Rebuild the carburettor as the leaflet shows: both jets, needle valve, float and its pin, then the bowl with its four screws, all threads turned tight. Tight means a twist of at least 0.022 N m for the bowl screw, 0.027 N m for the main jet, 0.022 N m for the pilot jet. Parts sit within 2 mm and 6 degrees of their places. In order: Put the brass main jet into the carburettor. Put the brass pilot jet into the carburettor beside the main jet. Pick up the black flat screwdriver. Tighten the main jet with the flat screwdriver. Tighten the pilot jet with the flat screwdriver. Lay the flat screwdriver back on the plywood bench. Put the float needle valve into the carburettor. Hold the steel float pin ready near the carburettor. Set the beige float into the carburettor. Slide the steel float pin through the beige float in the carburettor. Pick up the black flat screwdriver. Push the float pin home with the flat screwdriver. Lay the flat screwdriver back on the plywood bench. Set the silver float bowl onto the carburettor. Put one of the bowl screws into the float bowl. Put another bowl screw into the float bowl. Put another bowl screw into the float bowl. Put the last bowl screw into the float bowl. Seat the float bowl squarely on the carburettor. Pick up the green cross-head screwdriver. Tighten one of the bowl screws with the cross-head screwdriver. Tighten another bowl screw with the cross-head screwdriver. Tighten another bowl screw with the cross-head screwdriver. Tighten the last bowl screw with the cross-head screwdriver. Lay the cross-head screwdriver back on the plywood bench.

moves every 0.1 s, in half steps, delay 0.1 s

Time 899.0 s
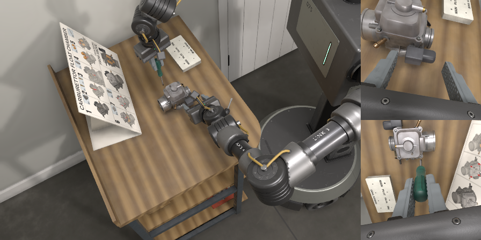C560 R450747445500600500422500437018e492661491 L476787432461558572588500548068e528722329

L488518522
L493510515
hold
hold
hold
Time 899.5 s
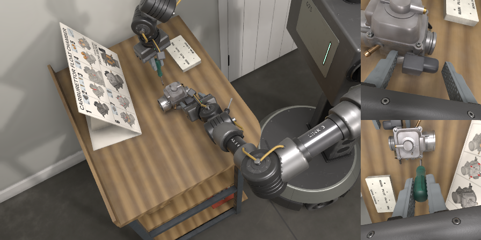C560 R450747445500600500422500437018e492661491 L474790436461558572588500548068e526725334

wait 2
L500500500500500500497
L500500500500500500496
hold
L502500500500500500497
hold
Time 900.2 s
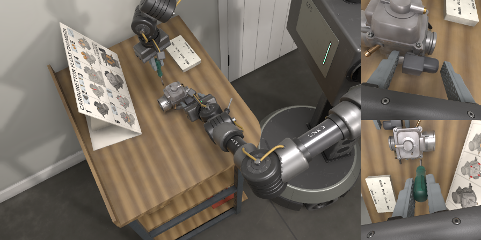C560 R450747445500600500422500437018e492661491 L474790436461558572588500548061e526725334

L500500500500500500497
hold
L500498500500500500497
hold
L500498500500500500497
